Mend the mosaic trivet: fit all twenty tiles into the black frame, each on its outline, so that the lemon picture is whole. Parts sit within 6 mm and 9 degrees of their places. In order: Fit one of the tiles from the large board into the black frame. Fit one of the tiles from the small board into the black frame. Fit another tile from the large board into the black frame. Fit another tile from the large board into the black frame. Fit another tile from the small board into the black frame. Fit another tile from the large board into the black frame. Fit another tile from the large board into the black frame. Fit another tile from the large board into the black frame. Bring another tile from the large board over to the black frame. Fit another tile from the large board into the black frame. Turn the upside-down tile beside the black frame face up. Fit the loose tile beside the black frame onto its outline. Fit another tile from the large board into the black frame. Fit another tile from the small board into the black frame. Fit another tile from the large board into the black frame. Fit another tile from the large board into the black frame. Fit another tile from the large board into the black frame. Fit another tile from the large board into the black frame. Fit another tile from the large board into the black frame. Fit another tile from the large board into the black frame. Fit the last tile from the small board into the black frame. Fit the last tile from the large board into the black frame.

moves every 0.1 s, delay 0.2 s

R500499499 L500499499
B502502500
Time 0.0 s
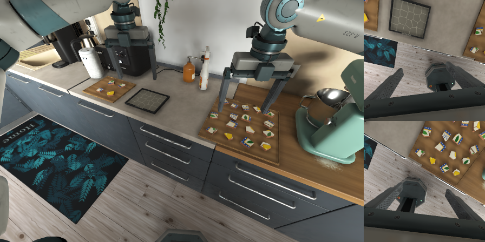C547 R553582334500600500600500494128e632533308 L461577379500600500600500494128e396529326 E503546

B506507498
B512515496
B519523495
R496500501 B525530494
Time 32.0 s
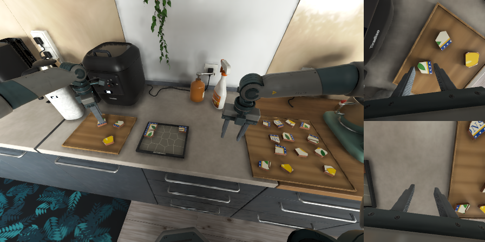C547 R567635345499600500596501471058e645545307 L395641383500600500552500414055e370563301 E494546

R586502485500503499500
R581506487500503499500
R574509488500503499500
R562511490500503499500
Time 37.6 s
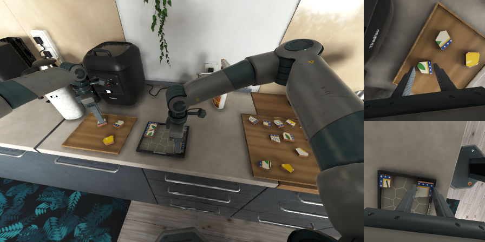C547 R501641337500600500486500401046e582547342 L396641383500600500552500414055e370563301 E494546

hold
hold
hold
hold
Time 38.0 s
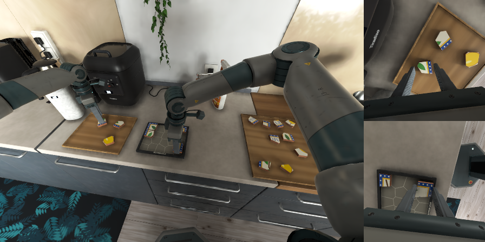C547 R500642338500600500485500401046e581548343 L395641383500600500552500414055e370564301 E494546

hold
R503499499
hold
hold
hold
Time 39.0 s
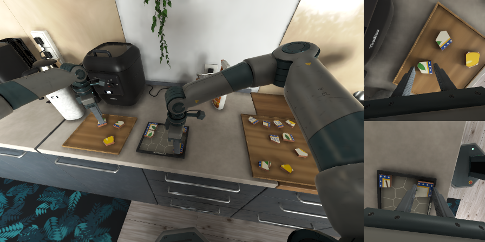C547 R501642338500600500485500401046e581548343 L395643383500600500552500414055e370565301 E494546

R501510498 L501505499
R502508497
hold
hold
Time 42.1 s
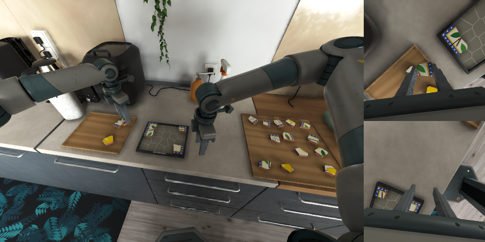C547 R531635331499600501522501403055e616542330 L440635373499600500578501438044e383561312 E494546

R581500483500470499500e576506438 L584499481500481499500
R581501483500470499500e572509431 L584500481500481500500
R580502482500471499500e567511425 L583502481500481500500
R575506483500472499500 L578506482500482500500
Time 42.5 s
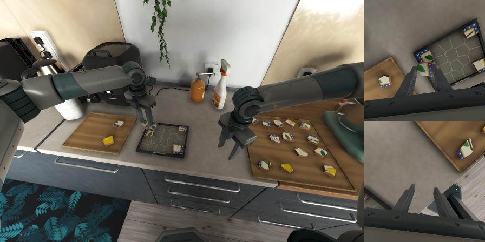C547 R558635326499600501554501416055e642544309 L467635367500600500590500457044e399562322 E494546

R569509484500474499500 L570509484500483499500
R557511487500478499500 L558512486500486499500
R544511490500483499500 L545512490500489499500
R529508493500488499500 L530509492500493499500
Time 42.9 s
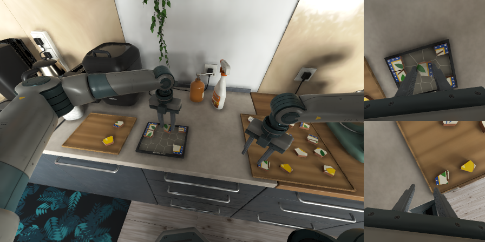C547 R582638321499600500577501436055e659550285 L492638362499600500597501476044e416565329 E494546

R517505496 L517506495
R508502497500497499500 L508503497500498499500
hold
hold
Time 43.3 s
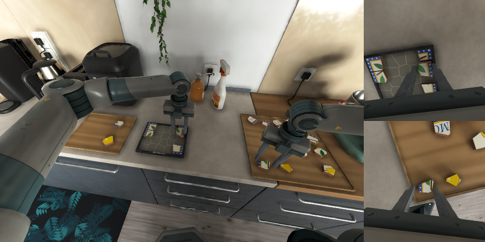C547 R592641319499600500585501447055e663553276 L503641360500600500599500484044e423568330 E494546

hold
L499498499501500500500
hold
R498499499
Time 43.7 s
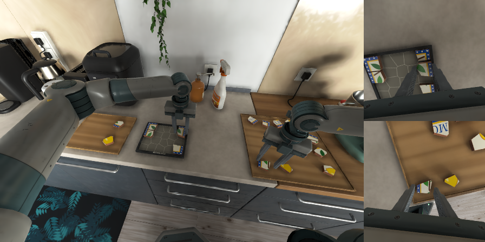C547 R593641319500600500585500448055e663554275 L504641360500600500599500484044e424568330 E494546

R497499499 L499499499
hold
hold
hold
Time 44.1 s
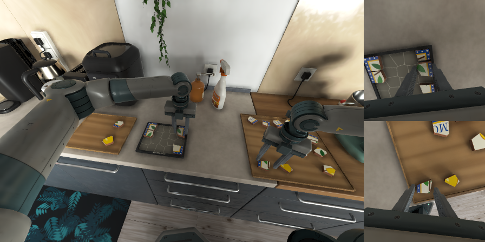C547 R593641319500600500585500448055e663553276 L503641360500600500599500485044e424568330 E494546

R499507499 L499503498
R499515499500501500500 L498507498500501500500
R499517499 L498510498
R498512499 L498511499
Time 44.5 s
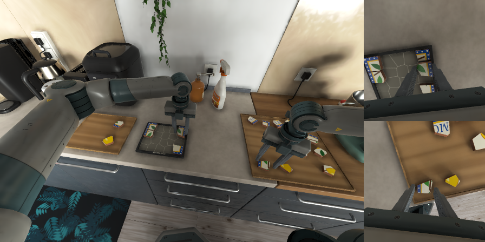C547 R592643319500600500585500447055e663554277 L503642360500600500599500484044e424569330 E494546

R499506499 L500510500
L502508500
L502504500
hold
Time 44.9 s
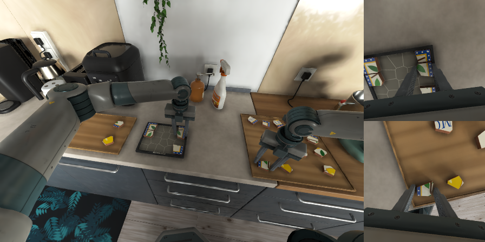C547 R592647319500600500585500447055e663555277 L503646360500600500599500484044e424571330 E494546

hold
R499498500500500500460
R499498500500500500460
R499499499500500500460
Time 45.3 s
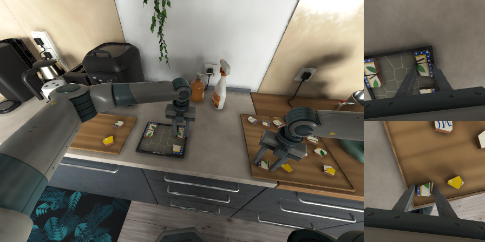C547 R592647319500600500585500447045e663555277 L504647360500600500599500484044e425571330 E494546

R499499499500500500490
R499499499500500500490
R499499499500500500490
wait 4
R497489499 L500499499500500500510
R493479501500502500500 L499497499500500500506
R481472507500506500500e491484520 L497489499500499500500
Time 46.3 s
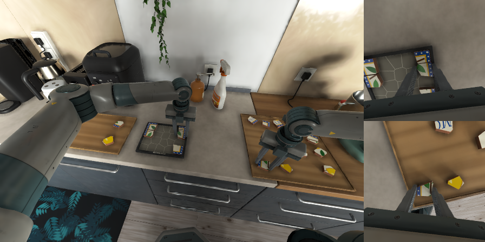C547 R592647319500600500585500447044e663555278 L504647360500600500599500484044e425571330 E494546

R468472513500510499500 L492480500500498500500
R451477521500515499500 L480474502500494499500
R438483527500519499500 L466474503500489499500e473485496
R428490532500523500500e444482578 L448479505500482500500e458486491
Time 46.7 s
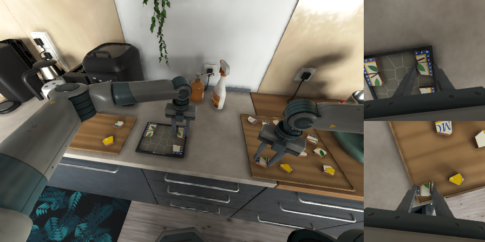C547 R586639322500600500581500441044e657550288 L502643361499600500599501485050e422569330 E494546

R422494534501525501500e436485577 L435483507500478500503e448488487
R420497534501525501500e430488572 L425490507500474500500e442493481
R419498533501525501500e426492565 L420494508500473500500
R419499534501525501500e424496558 L418498509500472500500
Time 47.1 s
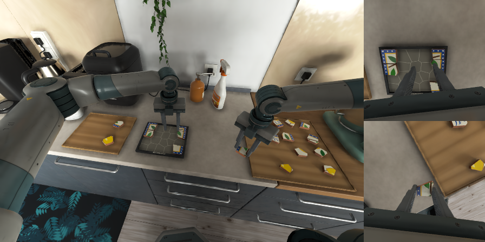C547 R563635332501600500563499422044e638543313 L486636362500600500600500505053e406564325 E494546

R419499534501526501500e423499551 L417498509500472500500
R420499535501526501500e423502544 L417499509500471500500
R420499535501526501500e421503538 L417499509500471500503
R420499535501526501500e421504532 L417499509500471501500
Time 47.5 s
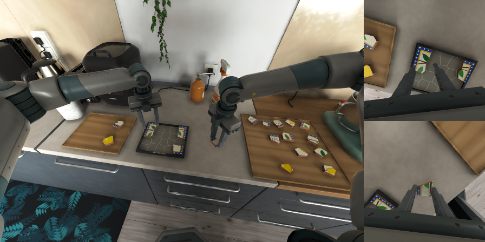C547 R537635344501600500538499407044e613542331 L460635366500600500593500536053e388563315 E494546

R420499535501526501500 L417499509500472501500
R420500535501526501500 L417499509500472501500
R422502535501525501500 L418499509500472500500
R427506533501524500500 L423499508500473500500
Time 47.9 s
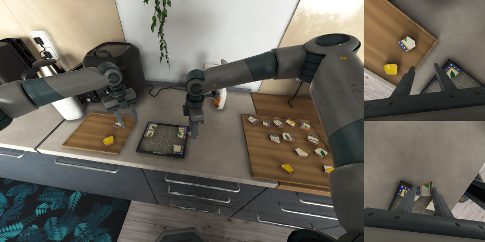C547 R511635356501600499509499400044e587543341 L433635369500600500576500565056e374563305 E494546

R434509531501522500500 L430499508500475500500e481498481
R445511526501518500500 L442499506500480501500
R457511521501514501500 L455498505500484501500
R473509514502510501500 L470497503500489501500
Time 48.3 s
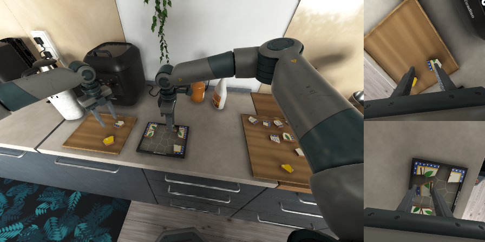C547 R487638366501600499482499402044e563548344 L408636372501600500553500585056e366563297 E494546

R486506509 L483498502
R495503504501503501500 L493498500501497501500
hold
hold
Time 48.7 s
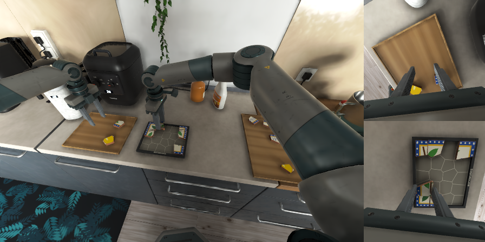C547 R477641371500600500471500404044e555551344 L397635374501600499543500590056e365562295 E494546

hold
L501499499500500500500
hold
R503499500 L501499499
R504499500
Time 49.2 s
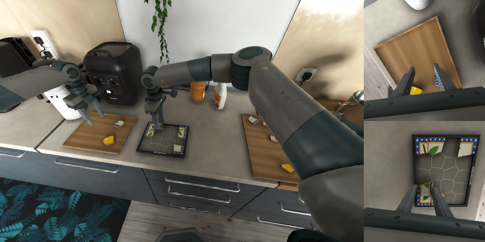C547 R476641372500600500471500404044e554551344 L397635374500600500542500591056e364562295 E494546

hold
hold
hold
R501503498
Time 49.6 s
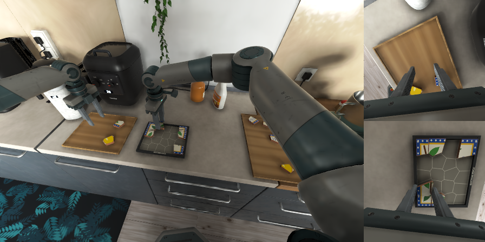C547 R477641372500600500471500404044e555551344 L397635374500600500542500591056e364562295 E494546

R501507498
R501510498
R501511498
R500509499
R499507500501499500500
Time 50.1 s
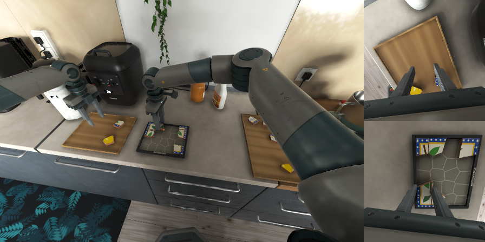C547 R477643372500600500471500404044e555553344 L397635374500600500542500591056e364562295 E494546

R499504501
hold
R501500500500500500500
hold
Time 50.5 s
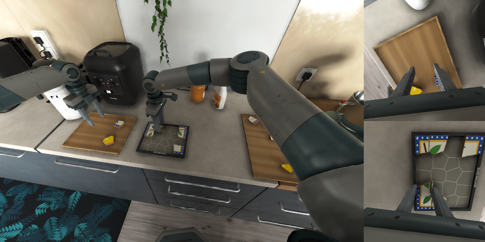C547 R476646372500600500471500404044e554554344 L397635374500600500542500591056e364562295 E494546

hold
hold
R501499498500500500510
R501499498500500500506
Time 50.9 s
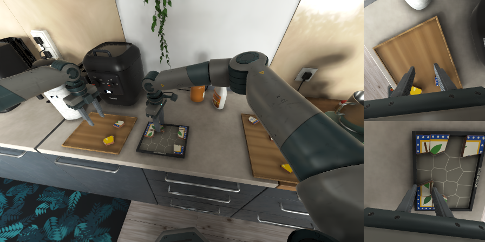C547 R476646372500600500471500404044e554555344 L397635374500600500542500591056e364562295 E494546

hold
hold
R503494499
R505484499e501489500
R514476498500501500500
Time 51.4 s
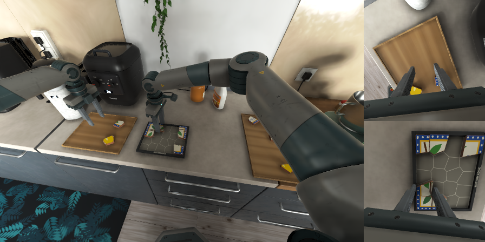C547 R476646372500600500471500404050e554554344 L397635374500600500542500591056e364562295 E494546

R528471496500502500500
R547475494500503500500
R564480493500503500500
R577487492500503500503
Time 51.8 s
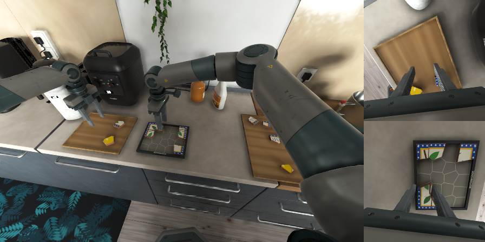C547 R484639371500600500470500405050e562548344 L397636374500600500542500591056e364563295 E494546

R585493491500504500500
R589497489499504500500
R591499489499505500500e581496479
R591499489499504500500e578496474
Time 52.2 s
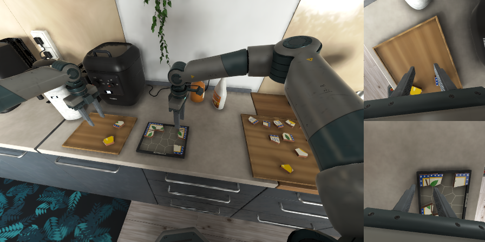C547 R509636369500600501466501406053e587544341 L397636374500600500542500591056e364563295 E494546

R591499489499505500500e576497469
R591499489499504499504e573500465
R591499490500505499500e570503461
R591500490500504499500e567505457
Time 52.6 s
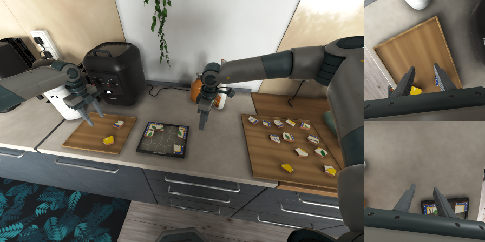C547 R539635366499600500461500408057e614542331 L396635374500600500542500591056e364562295 E494546

R591499490500505500500e563504453
R591499489499504500500
R590499489500505499500
R590500489500504499500
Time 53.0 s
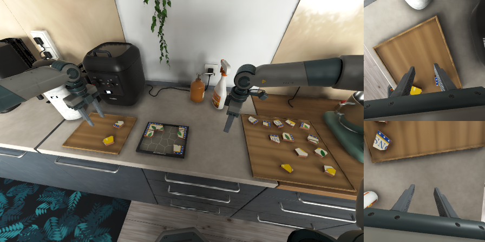C547 R569635363499600501456500410057e637543315 L396635374500600500542500591056e363562295 E494546

R590500490500504499500
R590499490500504499500e539508447
R590499490500505499500
R590499489500505499500
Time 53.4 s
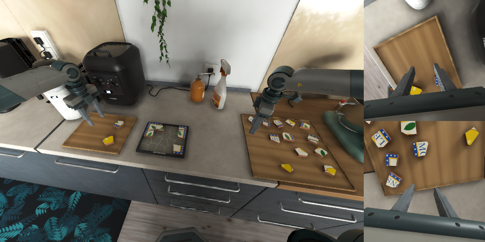C547 R599635360499600501452500412057e653547296 L396635374500600500542500591056e363562295 E494546

R590499490500505500500
R590500490500504500500
R590501490500504499500
R586504490500504499500
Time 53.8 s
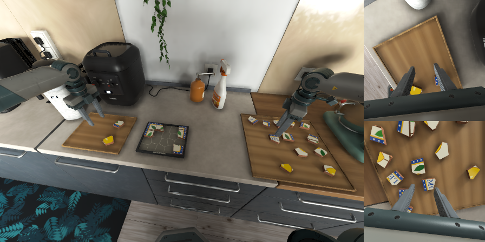C547 R629635357499600500447500415057e662551279 L396635374500600500542500591056e363562295 E494546

R581507490500504499500e507506479
R570509491500504499500e504503488
R557510494
R541509495500502498500
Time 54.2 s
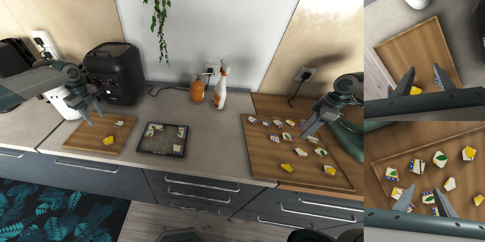C547 R656638354499600500444499417057e666554270 L396635374500600500542500591056e363563295 E494546

R526507497
R514504498500501499500
hold
hold
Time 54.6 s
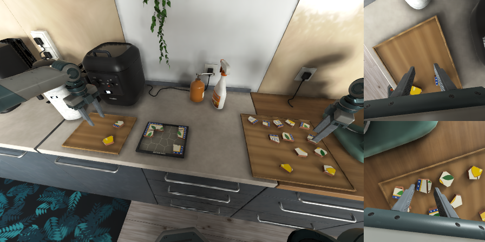C547 R667641353500600500442500418057e666555269 L396635374500600500542500591056e363563295 E494546

hold
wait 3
R497498499
R496498499
hold
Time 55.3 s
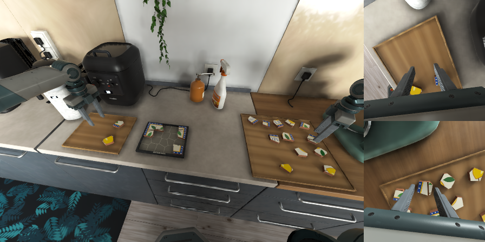C547 R668641353500600500442500419057e666555269 L396635374500600500542500591056e363563295 E494546

hold
hold
hold
R499507498500501500500
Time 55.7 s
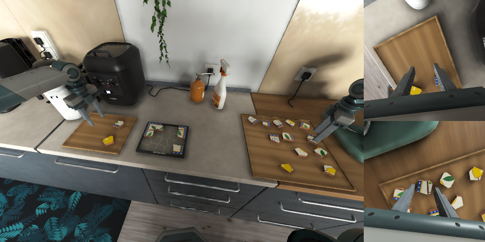C547 R667641353500600500442500419057e666555269 L396635374500600500542500591056e363563295 E494546

R499515498500502500500
R499517497
R500512498
R500505498
R500501499501500500460
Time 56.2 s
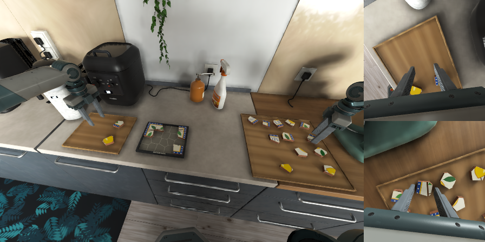C547 R667645352500600500441500420057e666556270 L396635374500600500542500591056e363563295 E494546

R499499499501500500460
R499499499500500500490
R499499499500500500490
R499498499500500500490
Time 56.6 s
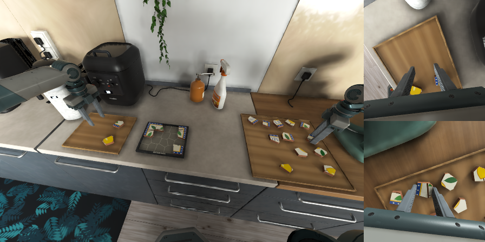C547 R667646352500600500440500420045e666556270 L396635374500600500542500591056e363563295 E494546

R497489499
R493480499
R480472500500498500500
R464471502500497500500
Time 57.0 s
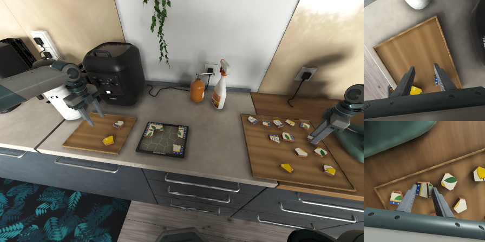C547 R667645352500600500440500420045e666556269 L396635374500600500542500591056e363563295 E494546

R445476504500495500500
R431482506500494500500
R420489507500493500500e490490527
R415495507500493500500e487486533
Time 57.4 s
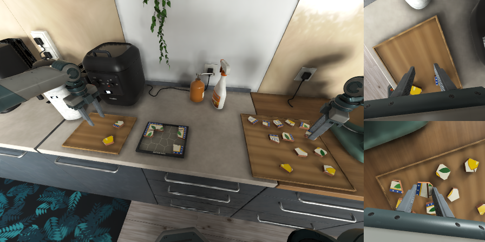C547 R655637354500600501443500418045e666554270 L396635374500600500542500591056e363563295 E494546

R412497507500492500500
R412498506500492501500
R411498506500492501500
R411499506500492501500
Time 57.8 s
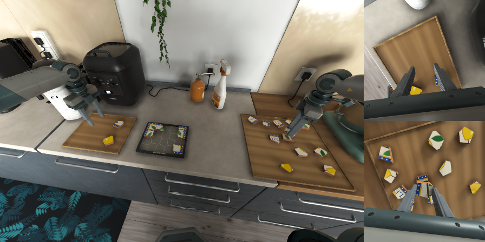C547 R627635356501600501451501413045e661550282 L396635374500600500542500591056e363563295 E494546

R411499507500493501500e465488556
R411500506499493501500e460489558
R411499507500492501500e455489558
R411499507500492501500e449490558
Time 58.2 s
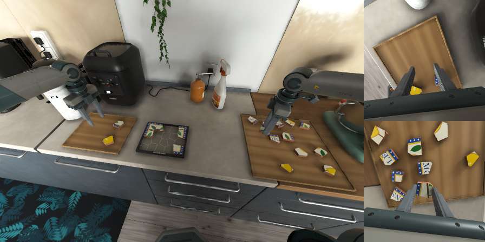C547 R598635359501600500458501409045e651546299 L396635374500600500542500591056e363562295 E494546

R412499506500492501500
R412498507500492501500
R412498507500492500500
R412499507501492500500e430496549
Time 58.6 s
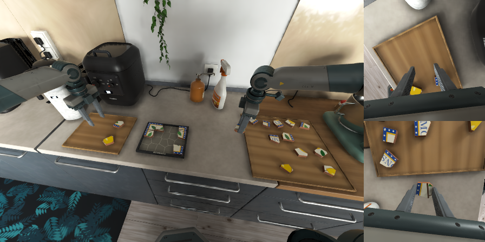C547 R569635362500600500467500406045e634543317 L396636374500600500542500591056e363563295 E494546

R412499506501493500500
R412499506501493501500
R412500507500493501500
R413502507500492501500
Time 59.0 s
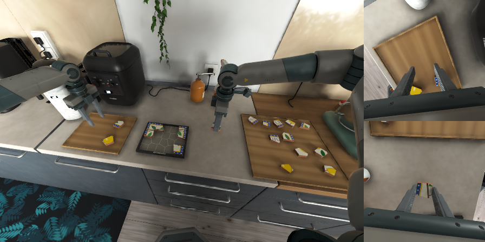C547 R540635364501600500475500403045e611542332 L396635374500600500542500591056e364562295 E494546

R419506506500492501500e423509525
R426509506501493501500
R439511504501495501500
R452511504501496501500
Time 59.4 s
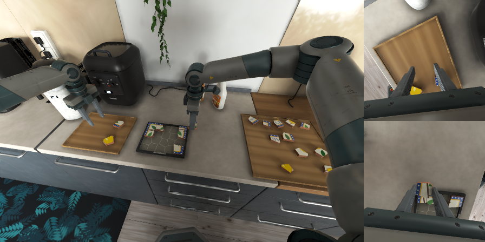C547 R512636367501600499484499401045e586544341 L397635374500600500542500591056e364562295 E494546

R468509502501497501500
R481506501
hold
hold
